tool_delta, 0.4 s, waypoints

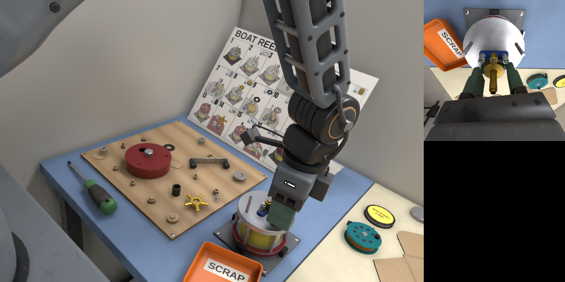R 180 367 408, 0 100 0, 52 0 85, 45. Base. Camera 455, 8 52 85, 99 -15 0

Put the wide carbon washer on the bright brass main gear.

R502500461 B500500500
